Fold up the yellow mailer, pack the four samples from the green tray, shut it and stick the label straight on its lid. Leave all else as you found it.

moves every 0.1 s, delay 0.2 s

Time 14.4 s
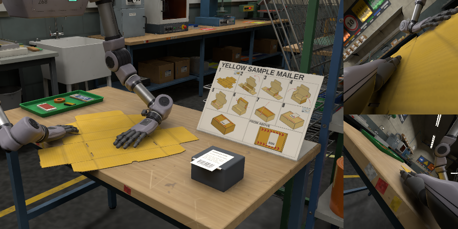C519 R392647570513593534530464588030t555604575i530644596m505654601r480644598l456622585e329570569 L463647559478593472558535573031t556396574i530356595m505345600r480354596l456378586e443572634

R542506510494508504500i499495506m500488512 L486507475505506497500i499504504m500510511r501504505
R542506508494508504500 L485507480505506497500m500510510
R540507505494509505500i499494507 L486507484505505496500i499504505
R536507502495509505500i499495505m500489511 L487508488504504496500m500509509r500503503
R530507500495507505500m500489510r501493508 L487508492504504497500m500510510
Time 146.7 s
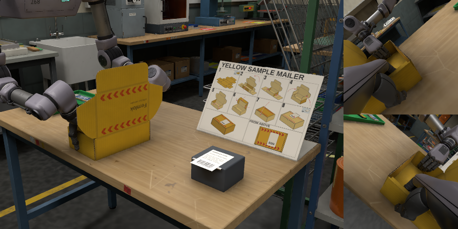C519 R420629536489599489559515580004t515537624i521557625m505555624r489553621l471552609e345574558 L462629579499600499575501566016t515466623i522435625m505436624r488437621l469439609e432572651

Lr500498500
Li500501500r500499500
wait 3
L500499500
L499490500502499499500
L499477500503497497500
L499467500503497497500
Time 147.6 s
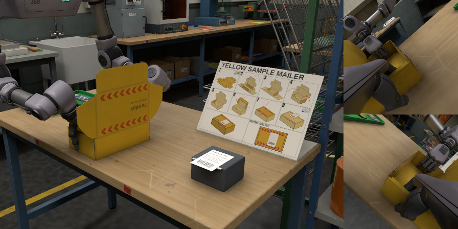C519 R420629536489599489559515580004t515537624i521557625m505555624r489553621l471552609e345574558 L462629579499600499575501566029t515475624i522431625m505431625r487431621l467430609e432572651

L499463501503497497500
L504467505503497498500
L509474511503497498500
L510488510
L504503504
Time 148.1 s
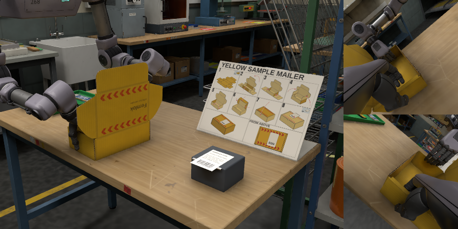C519 R420629536489599489559515580004t515537624i521557625m505555624r489553621l471552609e345574558 L463611581505600505571493570029t515475624i522431625m505431625r487431621l467430609e434571656

L500510500500499500500
L499511500
L500514501
L501518502i500497502
L502518502i500495503m500497502
